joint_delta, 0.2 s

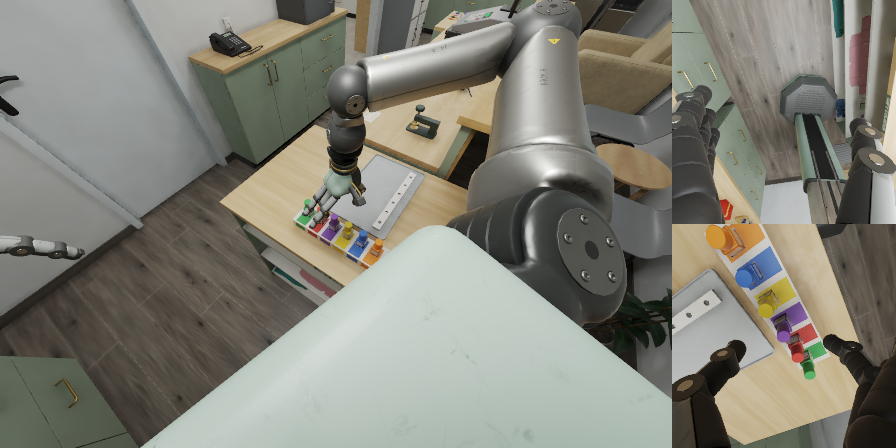R joints 114 62 -117 130 -77 5 74, 402 -291 1074, 0 2 -100, 15 99 2, 75, tips 0 -47 145, 23 100 131, 0 46 147, -23 99 132. L joints 145 40 -133 110 -74 36 -121, 492 269 1254, 0 0 -100, 0 -100 0, 126, tips 0 76 145, 23 -74 147, 0 -74 147, -23 -74 147. Torso joints 864. Base. Head -38 57. Camera 111 -43 1577, 43 -34 -84, -62 -79 0

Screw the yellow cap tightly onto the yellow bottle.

R551475458504515522439510t500495500i500502498m500505500r500505497 L499501500502501498502500 T501 B500500500
